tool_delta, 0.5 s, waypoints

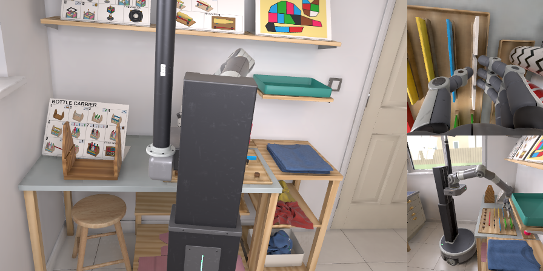R -19 734 1699, -16 98 8, -9 -10 99, 8, tips 0 -16 176, 30 15 178, 0 15 178, -30 15 178. Base. Camera 814, 3 38 92, 100 -9 0

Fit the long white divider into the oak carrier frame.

R499499507500500500492t500514496i500492498m500492498r500492498 B500500500
